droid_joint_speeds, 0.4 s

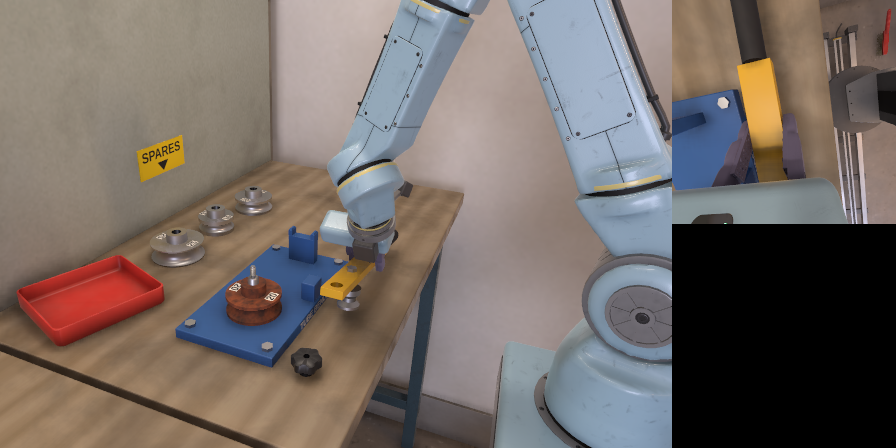R joints 16 24 8 137 -74 38 -47, 393 -139 55, -2 -44 -90, -100 3 1, 32. Torso joints 505. Base. Camera 227 547 446, 30 -86 -42, -94 -34 4

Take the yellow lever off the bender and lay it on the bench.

[-0.01, 0.11, -0.05, 0.02, -0.13, -0.14, 0.21, 1.00, 0.000, 0.000, 0.000, 0.000]
